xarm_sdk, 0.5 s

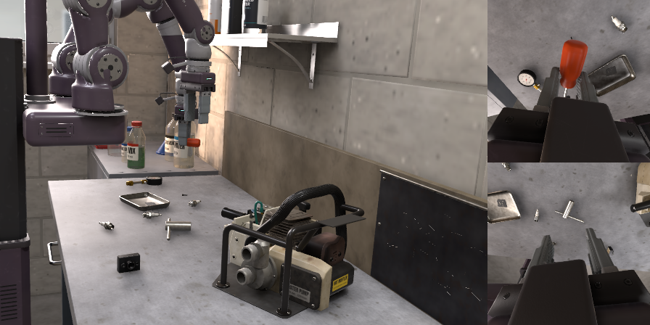R 328 -134 1211, 0 0 -100, 26 -97 1, 50. L 426 207 1088, -1 0 -100, -58 -82 0, 29. Base. Camera -228 -1502 1394, 45 87 -20, 89 -45 5
right.set_servo_cartesian([328.3, -134.3, 1211.2, 179.7, 0.0, 15.0])
right.set_gripper_position(455)
left.set_servo_cartesian([426.2, 207.3, 1087.6, 179.8, 0.3, -35.2])
left.set_gripper_position(259)
base.move(0.0, 0.0, 0.0)

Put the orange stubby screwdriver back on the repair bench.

right.set_servo_cartesian([328.1, -138.3, 1210.8, 179.9, -0.1, 15.0])
left.set_servo_cartesian([426.1, 203.7, 1088.5, 180.0, 0.4, -35.2])
left.set_gripper_position(1)
base.move(2.1, 12.2, 0.0)
